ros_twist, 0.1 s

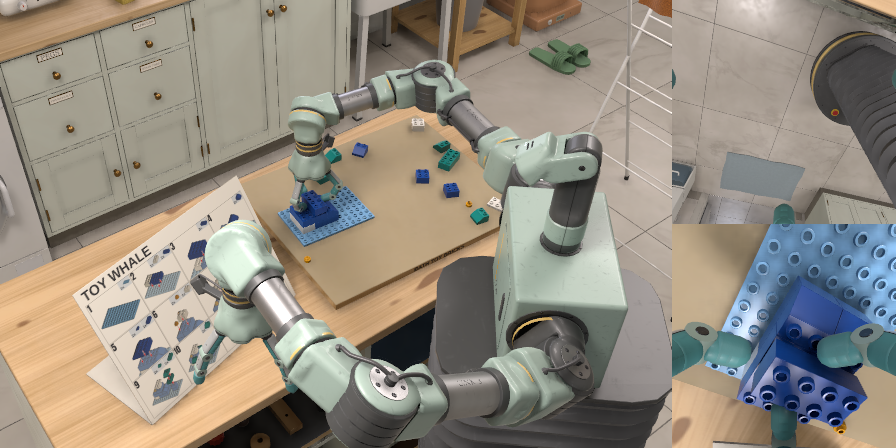R 497 -437 950, -1 3 -100, -60 80 3, 47, tips 0 -31 133, 27 15 132, -28 16 133. L 508 219 1199, 0 0 -100, 0 -100 0, 142, tips 0 82 147, 71 -41 147, -71 -41 147. Base. Camera 300 1015 2253, 7 -73 -68, -99 -10 1

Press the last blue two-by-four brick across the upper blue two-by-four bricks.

right_twist: {linear: {x: 0.002, y: -0.005, z: 0.005}, angular: {x: 0.00, y: 0.00, z: 0.00}}
right_gripper: {position: 0.047}
right_thumb: {thumb_x: 0.000, thumb_y: 0.000, thumb_z: 0.000}
right_index: {index_x: 0.000, index_y: 0.000, index_z: 0.000}
right_middle: {middle_x: 0.000, middle_y: 0.000, middle_z: 0.000}
left_twist: {linear: {x: 0.000, y: 0.000, z: 0.000}, angular: {x: 0.00, y: 0.00, z: 0.00}}
left_gripper: {position: 0.142}
left_thumb: {thumb_x: 0.000, thumb_y: 0.000, thumb_z: 0.000}
left_index: {index_x: 0.000, index_y: 0.000, index_z: 0.000}
left_middle: {middle_x: 0.000, middle_y: 0.000, middle_z: 0.000}
cmd_vel: {linear: {x: 0.000, y: 0.000}, angular: {z: 0.00}}
